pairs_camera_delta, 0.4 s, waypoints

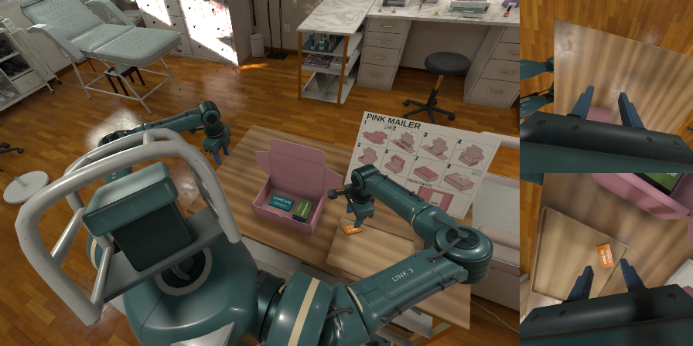R 317 150 910, 10 67 74, -19 -72 67, 49. L -143 -60 1035, 10 65 75, 45 -71 55, 45. Base. Camera 897, -10 -66 -74

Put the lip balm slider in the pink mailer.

R: position x=+4 y=+11 z=+13 rotation rx=+0.0 ry=-0.4 rz=+0.1 grip=-5 | L: position x=+0 y=+0 z=+0
